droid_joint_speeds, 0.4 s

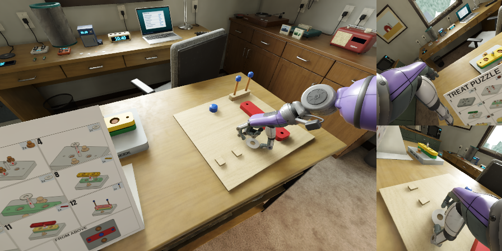R joints 95 100 -91 110 123 -37 -40, 372 -380 15, -12 21 -97, 87 49 0, 30, tips 16 16 107, 16 78 107, 6 44 74, -10 40 66. L joints 142 82 -70 105 89 -95 23, 453 398 348, 0 0 -100, -100 0 0, 96, tips 15 12 123, 21 -106 124, 4 -106 125, -13 -107 122. Torso joints 359. Base. Head -27 45. Camera 178 -37 440, 62 -32 -71, -46 -89 0

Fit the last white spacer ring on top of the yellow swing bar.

[0.00, 0.00, -0.01, 0.00, 0.00, 0.01, -0.01, 0.73, 0.003, 0.010, -0.002, 0.000, -0.013, 0.000, 0.000, 0.000, 0.000, 0.000, 0.000, 0.000, 0.00, 0.00, 0.00, 0.00, 0.00, 0.00, 0.00, 0.00, 0.000, 0.000, 0.000, 0.000, 0.000, 0.000, 0.000, 0.000, 0.000, 0.000, 0.000, 0.000, 0.000, 0.000, 0.000, 0.000, 0.00, 0.00]
